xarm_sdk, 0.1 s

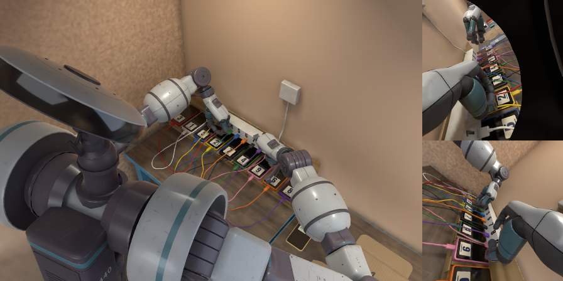R 651 -185 153, 44 15 -89, 53 75 39, 17, tips 24 31 134, 25 85 135, 9 54 93. L 734 54 96, -6 -1 -100, 22 97 -2, 0, tips 24 -48 133, 28 -66 136, 9 -55 85. Base. Camera -256 -379 1177, 62 29 -72, 41 -91 -1
right.set_servo_cartesian([651.1, -184.9, 152.9, 156.2, 14.5, 138.6])
right.set_gripper_position(125)
right.move_thumb(24.0, 31.5, 133.5)
right.move_index(25.3, 84.6, 135.4)
right.move_middle(8.5, 54.2, 92.7)
left.set_servo_cartesian([733.7, 53.6, 96.1, -178.9, -3.3, 167.1])
left.set_gripper_position(0)
left.move_thumb(24.2, -48.2, 132.9)
left.move_index(27.8, -66.4, 135.8)
left.move_middle(8.9, -54.6, 84.5)
base.move(0.0, 0.0, 0.0)

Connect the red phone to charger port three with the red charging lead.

right.set_servo_cartesian([651.0, -184.9, 153.1, 156.2, 14.5, 138.6])
right.set_gripper_position(123)
right.move_thumb(24.1, 31.6, 133.5)
right.move_index(25.1, 84.8, 135.2)
right.move_middle(8.6, 54.0, 92.2)
left.set_servo_cartesian([734.8, 53.2, 95.3, -178.9, -3.2, 167.2])
left.move_thumb(24.4, -51.3, 131.7)
left.move_index(27.8, -62.6, 133.6)
left.move_middle(8.9, -54.6, 84.7)
base.move(-0.1, 0.0, 0.0)
